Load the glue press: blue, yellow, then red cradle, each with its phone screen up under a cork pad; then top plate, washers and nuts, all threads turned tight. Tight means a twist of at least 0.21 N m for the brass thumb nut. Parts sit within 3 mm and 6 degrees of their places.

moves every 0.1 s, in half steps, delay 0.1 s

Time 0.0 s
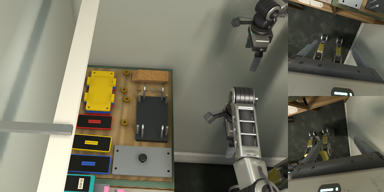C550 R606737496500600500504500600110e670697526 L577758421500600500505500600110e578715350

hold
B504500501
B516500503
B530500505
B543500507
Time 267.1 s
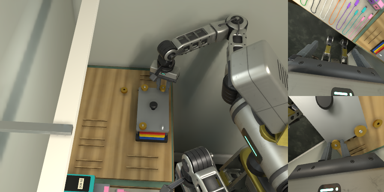C550 R531797509500600500411500546027e598735536 L540758369500600500469500595110e572718306

R500500500500562500511
R500500500500534500500
hold
hold
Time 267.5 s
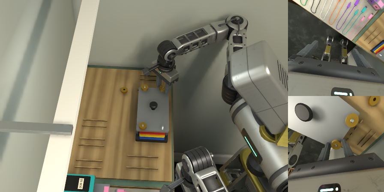C550 R531797509500600500436500577038e598735536 L540758369500600500469500595110e572718306

hold
hold
R500500502500476500500
R500500500500450500500e498508500
R500500500500424500500
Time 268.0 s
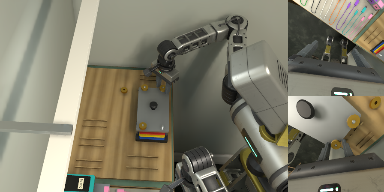C550 R531797509500600500426500568038e598735536 L540758369500600500469500595110e572718306

R500502500500402500500
R500500500500394500500e500504500
R500498500500392500500
R500500500500392500500
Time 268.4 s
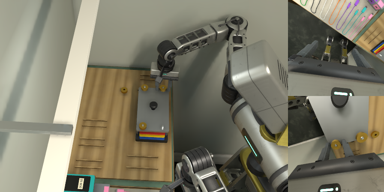C550 R531797509500600500400500501038e598736536 L540759369500600500469500595110e572718306

R500500500500392500500e500498500
R500500500500392500500
R500500500500392500500e500504500
R500500500500392500500
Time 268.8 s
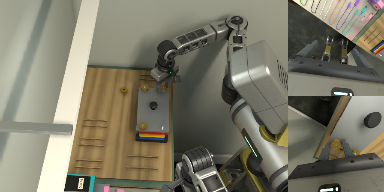C550 R531797509500600500431500427038e598736536 L540758369500600500469500595110e572718306

R500500500500392500500
R500500500500392500500e500500500
R500500500500392500500
R500500500500392500500e500504500
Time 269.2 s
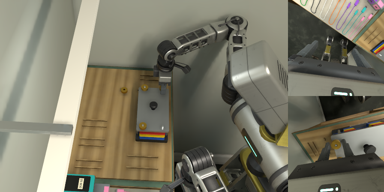C550 R531797509500600500507500400038e598736536 L540758369500600500469500595110e572718306

R500500500500392500500
R500500500500392500500e500506500
R500500500500392498500
R500500500500390498500
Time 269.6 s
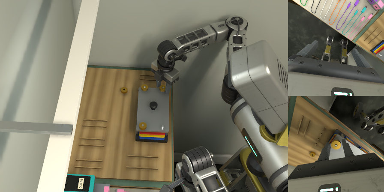C550 R531797509500600500578500438038e598736536 L540758369500600500469500595110e572717306

R500500500500390500500e502498500
R500500500500392500500
R500500500500392500500e500506500
R500500500498392498500
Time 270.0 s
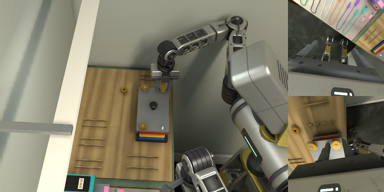C550 R531797509500600500599500516038e598736536 L540758369500600500469500595110e572718306

R500500500500392498500
R500500500500392500500e500504500
R500500500500392500500
R500500500500392500500
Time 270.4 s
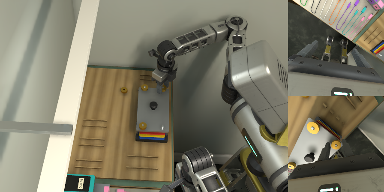C550 R531797509500600500555500583038e598737536 L540758369500600500469500595110e572717306

R500500500500396500500e500502500
R500500500500414500500
R500500500500442500462
R500500500500490498500
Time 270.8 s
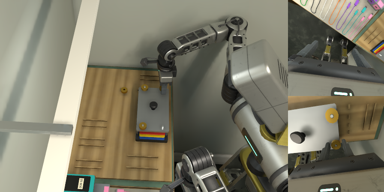C550 R531797509500600500488500599038e598737536 L540758369500600500469500595110e572717306

R500500500500538500500
R500500500500576500500e500504500
R500500500500598500500
R500500500500606500500
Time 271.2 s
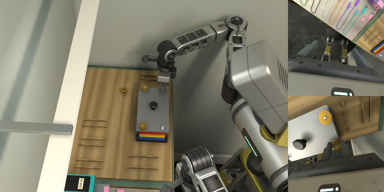C550 R531797509500600500523500597027e598736536 L540758369500600500469500595110e572717306

R500500500500608500500e504502501
R500500500500608500500
R500500500500608500500
R500500500500608500500e500502500
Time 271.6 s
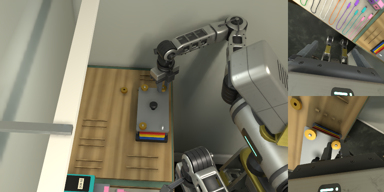C550 R531797509500600500587500549027e598736536 L540758369500600500469500595110e572718306

R500500500502608500500
R500500500502610500500
R500500500502610500500e498500500
R500500500502608502500
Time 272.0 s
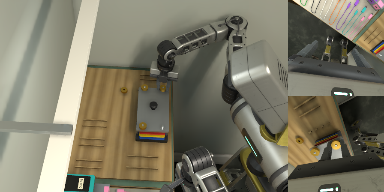C550 R531797509500600500595500469027e598736536 L540758369500600500469500595110e572717306

R500500500502608502500e500504500
R500500500500608500500
R500500500500608500500
R498500500502608500500e502500502
